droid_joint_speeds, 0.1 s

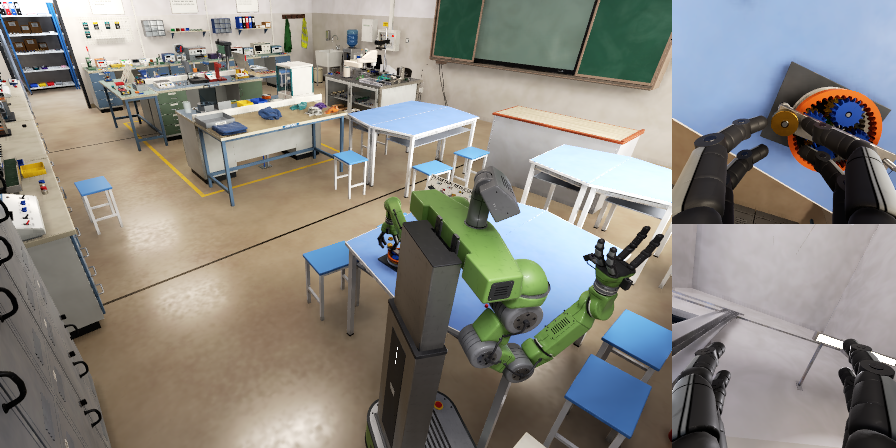R joints 5 -28 69 103 -4 46 -9, 324 -238 694, -9 -8 99, -99 -8 -9, 126, tips 18 -74 147, 18 74 147, -18 74 147, -18 -74 147. L joints 96 25 22 71 105 165 149, 30 703 88, 0 0 -100, 77 -64 0, 37, tips 18 26 146, 18 -26 147, -18 -26 146, -18 26 146. Torso joints 639. Base. Camera -598 -882 1233, 18 84 -51, 98 -20 0

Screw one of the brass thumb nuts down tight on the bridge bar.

[0.00, 0.00, 0.00, 0.00, 0.00, 0.00, 0.00, 0.00, 0.000, 0.000, 0.000, 0.000, 0.000, 0.000, 0.000, 0.000, 0.000, 0.000, 0.000, 0.000, 0.00, -0.03, 0.07, -0.06, 0.06, -0.06, 0.06, 0.71, 0.000, 0.000, 0.000, 0.000, 0.000, 0.000, 0.000, 0.000, 0.000, 0.000, 0.000, 0.000, 0.000, 0.000, 0.000, 0.00]
